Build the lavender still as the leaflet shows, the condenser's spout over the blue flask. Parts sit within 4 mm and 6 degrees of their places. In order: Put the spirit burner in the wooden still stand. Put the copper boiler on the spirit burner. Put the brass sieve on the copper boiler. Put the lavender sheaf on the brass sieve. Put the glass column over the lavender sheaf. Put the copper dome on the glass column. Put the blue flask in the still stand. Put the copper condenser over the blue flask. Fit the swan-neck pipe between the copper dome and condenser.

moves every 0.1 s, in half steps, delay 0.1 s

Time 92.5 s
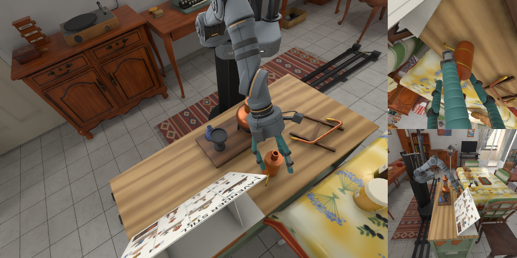C552 R544657322526587457455550574083e516554396

hold
hold
R500486500
R500462500
R494442501500506500500
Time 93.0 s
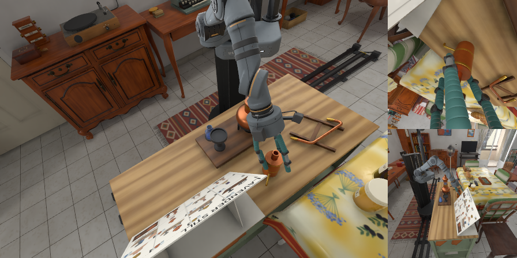C552 R544655322526587457455550574067e516552397

R481436508500518500507
R471440508500526500500
R463450510500532500500
R457460511502538502500
R458464513502540502500
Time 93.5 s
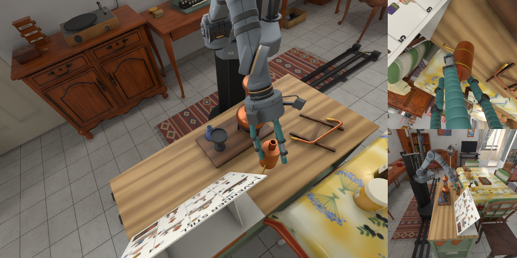C552 R539641323518586453469550581067e517540403

R460464512500538502500
R458464515500538502500
R458466515500538500500
R460468514500538502500
R460470514500540502500
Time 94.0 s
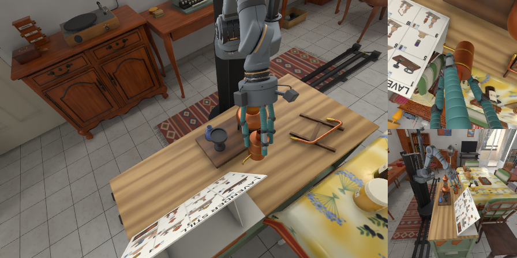C552 R526630328500587450503550587067e526530412

R462472514500540502500
R464476515500538502500
R467480517500538502500
R471484516500538500500e524498507
R473488516500538500500e521500504
